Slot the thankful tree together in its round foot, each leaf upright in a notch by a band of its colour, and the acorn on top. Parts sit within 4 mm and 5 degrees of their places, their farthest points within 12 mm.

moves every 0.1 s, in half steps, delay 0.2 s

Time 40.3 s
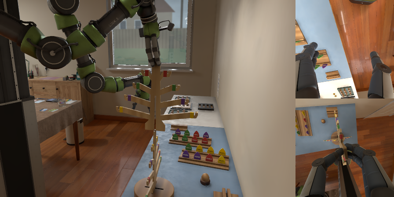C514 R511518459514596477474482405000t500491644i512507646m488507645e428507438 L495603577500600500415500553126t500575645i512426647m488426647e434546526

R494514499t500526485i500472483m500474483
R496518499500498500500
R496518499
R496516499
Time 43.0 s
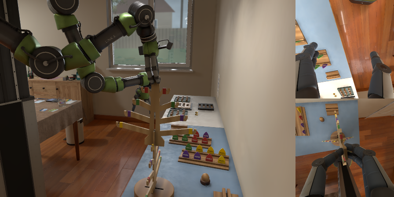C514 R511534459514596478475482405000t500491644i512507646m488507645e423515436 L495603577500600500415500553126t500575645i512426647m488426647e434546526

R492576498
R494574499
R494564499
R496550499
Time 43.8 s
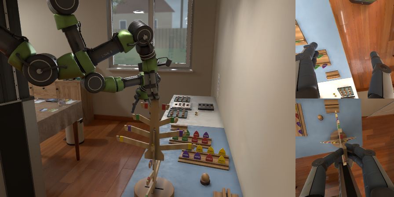C514 R511550459515596478474483405000t500491644i512507646m488507645e418521435 L495603577500600500415500553126t500575645i512426647m488426647e434546526

hold
hold
hold
R495510497
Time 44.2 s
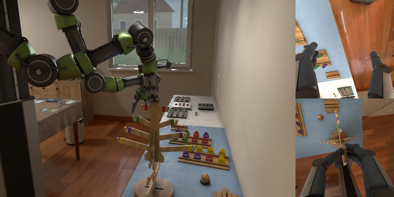C514 R511551459515596478474483405000t500491644i512507646m488507645e418521435 L495603577500600500415500553126t500575645i512426647m488426647e434546526

R495518497502498498500
R495528497
R494532499
R494530499
hold
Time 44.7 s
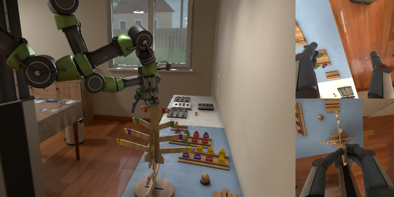C514 R511553459516597479475484405000t500491644i512507646m488507645e416522434 L495603577500600500415500553126t500575645i512426647m488426647e434546526

R496514499
R497508497
hold
hold
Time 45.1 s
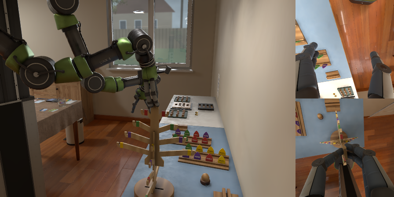C514 R510556459516597480475484405000t500491644i512507646m488507645e416523434 L495603577500600500415500553126t500575645i512426647m488426647e434546526

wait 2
R496514499
R494526499
R494550499
R494572499
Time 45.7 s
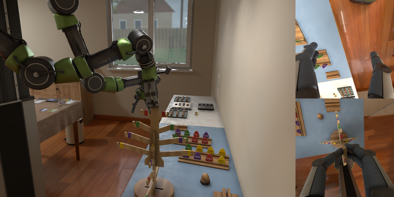C514 R510557459516597480475484405000t500491644i512507646m488507645e416523434 L495603577500600500415500553126t500575645i512426647m488426647e434546526

R494590499
R494596499
R494588499
R494572499
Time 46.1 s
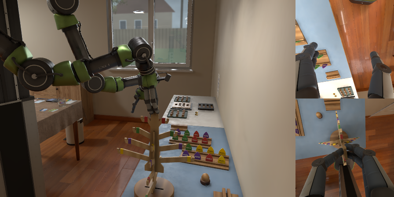C514 R510568459516597480475484405000t500491644i512507646m488507645e414525434 L494603577500600500415500553126t500575645i512426647m488426647e434546526

R494550499
R494532499
R494518499
hold
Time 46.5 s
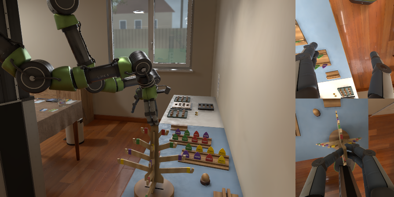C514 R510576459516597480475484405000t500491644i512507646m488507645e413526434 L495603577500600500415500553126t500575645i512426647m488426647e434546526

R494508499i500472483m500475485
hold
hold
hold
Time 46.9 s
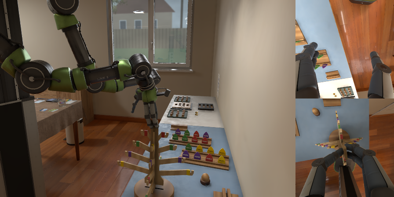C514 R510577459516597480475484405000t500491644i512507646m488507645e412526434 L495603577500600500415500553126t500575645i512426647m488426647e434546526

Rt500514494i500485493m500486494
R496502499t500499500i500499500m500499500
R496500499t500499500i500501500m500501500
R496496499t500498500i500503500m500503500
R496480499
R496462499
R496462499
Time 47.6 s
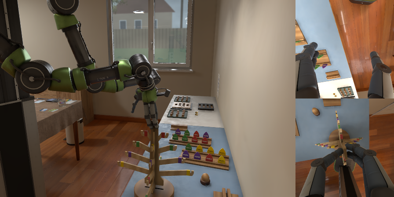C514 R510577459516597480475484405005t500488645i512510646m488510646e413526434 L495603577500600500415500553126t500575645i512426647m488426647e434546526

hold
hold
hold
hold
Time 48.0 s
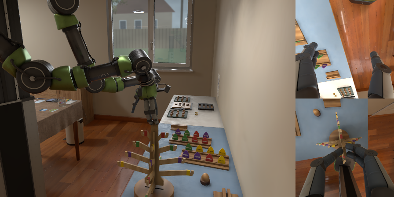C514 R510573459516597480475484405006t500487645i512510646m488511646e413526434 L495603577500600500415500553126t500575645i512426647m488426647e434546526

Rt500503501i500496500m500497501
hold
Rt500498501m500497501
R496498499t500501500i500499500m500499500
Rt500513494i500490496m500491496
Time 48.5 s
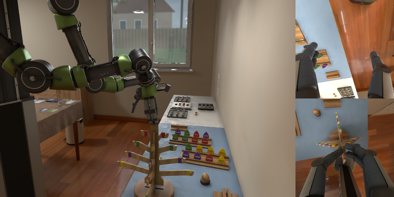C514 R510573459516597480475484405004t500488646i512509647m488509647e413526434 L495603577500600500415500553126t500575645i512426647m488426647e434546526

Rt500526485i500481490m500482490
Rt500533478i500474485m500475485
Rt500531479
Rt500530480
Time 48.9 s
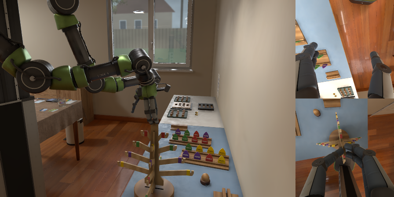C514 R510573459516597479475484405000t500491644i512507646m488508646e413526434 L495603577500600500415500553126t500575645i512426647m488426647e434546526

Ri500474485
Rt500529481
hold
R494500501500500498500
R492510500501500496500
R487516501
R485522501501500496500
R485526501
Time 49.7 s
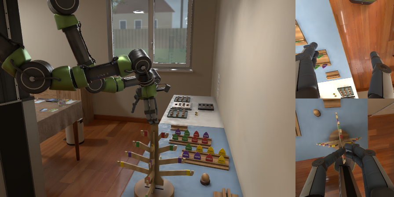C514 R510573459517596480474484405000t500491644i512507646m488508646e412527434 L495603577500600500415500553126t500575645i512426647m488426647e434546526

R487526501498500498500
R490524500498498498500
R492520500498494498500
R492516500500488500500
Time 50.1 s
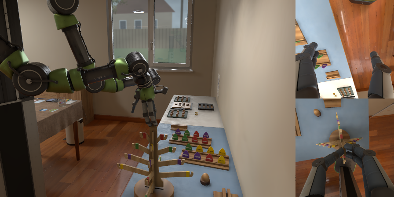C514 R509576460519596480474485405000t500491644i512507646m488508646e410529433 L494603577500600500415500553126t500575645i512426647m488426647e434546526

R494512499500480500500
R494508499500480500500
R494508499500484500500
R494508499500496502500
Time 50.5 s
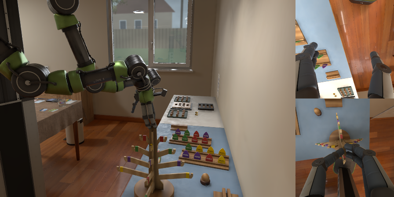C514 R508578460521596480480485403000t500491644i512507646m488507646e409529433 L495603577500600500415500553126t500575645i512426647m488426647e434546526

R494508499500508502500
R494510501500520502500
R496510501502528500500
R496510501502530500500
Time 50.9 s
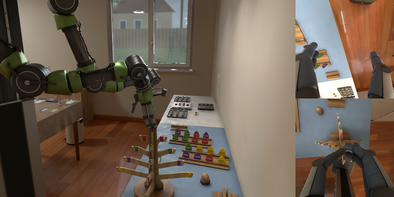C514 R508578460521596481482484403000t500491644i512508646m488507645e409529433 L495603577500600500415500553126t500575645i512426647m488426647e434546526

R494510499502526500500
R494512499
R494514499500502502500t500528483i500474485m500474486
R494514499500490502500
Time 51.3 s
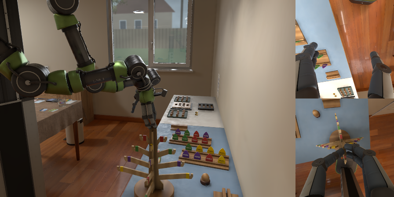C514 R509578460518596479467485407000t500492643i512507646m488509646e409529434 L494603577500600500415500553126t500575645i512426647m488426647e434546526

R497516497500482502500
R497518497501484504500
R498520498501492504500
R498520498
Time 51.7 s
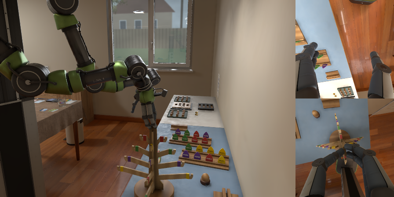C514 R509578460519596479472485405000t500492643i512507646m488508646e410529433 L494603577500600500415500553126t500575645i512426647m488426647e434546526

hold
hold
R492518498499500504500
Rt500529481i500475486m500475486
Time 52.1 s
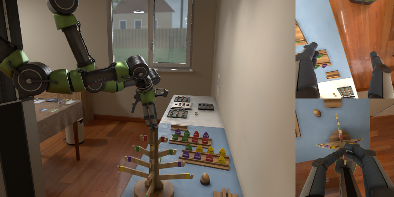C514 R510578460519596480474485404000t500492643i512507646m488508646e411528433 L494603577500600500415500553126t500575645i512426647m488426647e434546526

hold
hold
R499504494501502504500
R504492491503506507500
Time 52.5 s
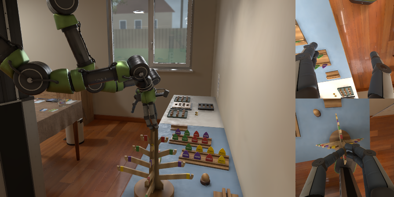C514 R510578460518596480474485405000t500492643i512508646m488509646e411527434 L494603577500600500415500553126t500575645i512426647m488426647e434546526

R506492491503512507500
R503496495503516505500
R500496498502522502500
R496498499500526500500
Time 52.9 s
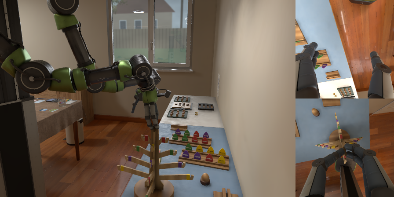C514 R511578459514597480470485406000t500492643i512508646m488509646e413526434 L495603577500600500415500553126t500575645i512426647m488426647e434546526

R496498501500522500500
R496500501
R498500500500496500500
R498500500500482500500t500528482m500472485
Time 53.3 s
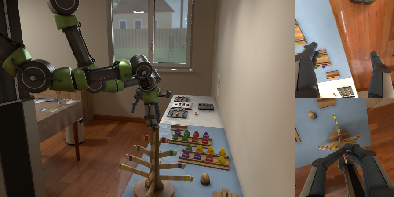C514 R511578459512597479460485410000t500492643i512507646m488510646e413526434 L494603577500600500415500553126t500575645i512426647m488426647e434546526

R497500497500468500500
R495502497500462500500
R495502497502464498500
R495502497502472498500
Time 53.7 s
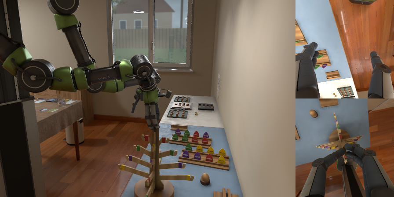C514 R511578459515597480474485405000t500492643i512508646m488509646e413525434 L495603577500600500415500553126t500575645i512426647m488426647e434546526

R496504499502490500500
R496506499500506500500i500473485m500475486
R494508501500520500500
R491510502498524500500
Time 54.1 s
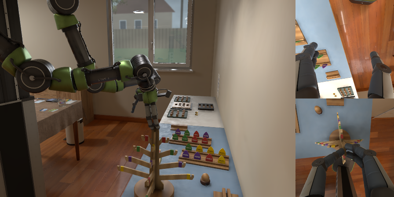C514 R511578459516597482481485403000t500492643i512508646m488508646e414525433 L494603577500600500415500553126t500575645i512426647m488426647e434546526

R489510502
R489510502498506498500
hold
hold
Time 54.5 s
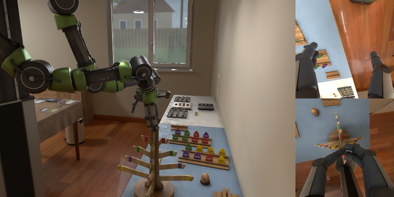C514 R510579459515597480472485405000t500492643i512508646m488508646e413526434 L495603578500600500415500553126t500575645i512426647m488426647e434546526

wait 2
R496500499t500515493i500486494m500486494
R496496499t500501500i500499500m500499500
Rt500499500i500501500m500501500
R496496499t500498500i500503500m500503500
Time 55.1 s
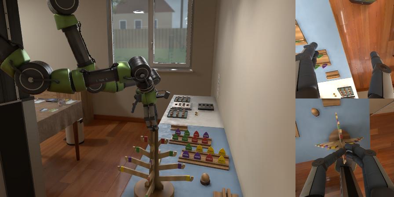C514 R510579459516597480472485405001t500491644i512508646m488509646e412527433 L495603577500600500415500553126t500575645i512426647m488426647e434546526

R496496499504508501500t500497499i500503499m500503499
R498496498506518501500t500492500i500510500m500509500
R498498498512536503500t500480501i500518500m500517500
R498498498518552504500t500476502i500523501m500522501
